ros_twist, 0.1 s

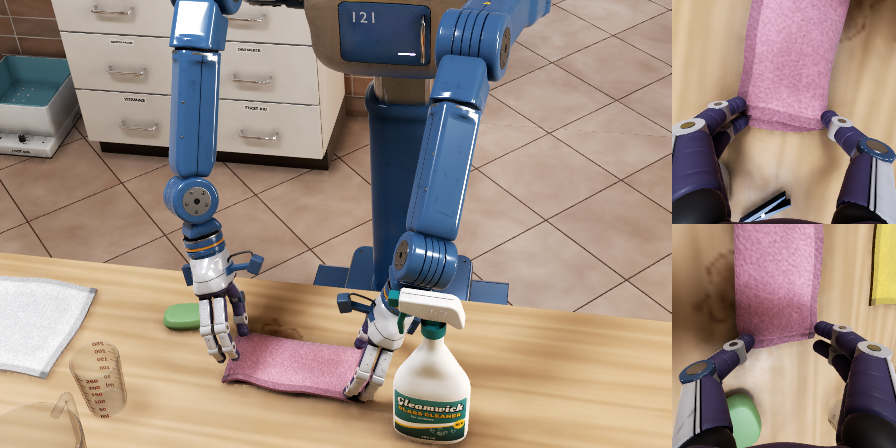R 667 -163 35, 35 28 -89, 93 0 37, 66, tips 0 -42 146, 12 41 147, -12 41 146. L 678 36 21, 8 -40 -91, -99 -11 -3, 83, tips 0 51 145, 12 -49 147, -12 -49 146. Camera 1586 227 1113, -73 -17 -66, -19 98 -5

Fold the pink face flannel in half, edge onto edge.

right_twist: {linear: {x: 0.000, y: 0.000, z: 0.000}, angular: {x: 0.00, y: 0.00, z: 0.00}}
right_gripper: {position: 0.067}
right_thumb: {thumb_x: 0.000, thumb_y: 0.000, thumb_z: 0.000}
right_index: {index_x: 0.000, index_y: 0.000, index_z: 0.000}
right_middle: {middle_x: 0.000, middle_y: 0.000, middle_z: 0.000}
left_twist: {linear: {x: 0.001, y: 0.001, z: 0.004}, angular: {x: 0.00, y: -0.03, z: -0.15}}
left_gripper: {position: 0.083}
left_thumb: {thumb_x: 0.000, thumb_y: 0.000, thumb_z: 0.000}
left_index: {index_x: 0.000, index_y: 0.000, index_z: 0.000}
left_middle: {middle_x: 0.000, middle_y: 0.000, middle_z: 0.000}
